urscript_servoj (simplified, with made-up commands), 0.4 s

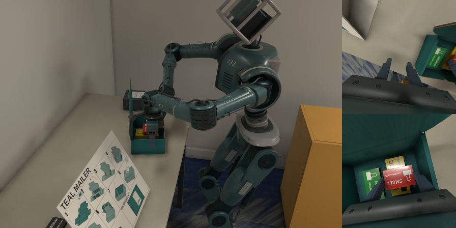R joints 78 30 -107 108 47 -72 92, 461 -94 53, 41 -2 -91, -3 -100 1, 78. L joints 91 41 -103 103 88 -78 60, 455 170 137, 0 -1 -100, -2 -100 1, 40. Torso joints 429. Base. Camera 502 1428 986, -9 -87 -49, -100 8 3
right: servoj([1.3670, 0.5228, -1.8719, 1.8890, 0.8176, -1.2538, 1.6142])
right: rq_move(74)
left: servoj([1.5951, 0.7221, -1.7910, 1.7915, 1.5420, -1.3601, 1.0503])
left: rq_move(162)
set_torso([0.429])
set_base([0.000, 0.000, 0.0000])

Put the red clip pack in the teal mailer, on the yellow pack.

right: servoj([1.3368, 0.5160, -1.8825, 1.8606, 0.7899, -1.2311, 1.6165])
right: rq_move(46)
set_base([0.000, 0.000, -0.0001])
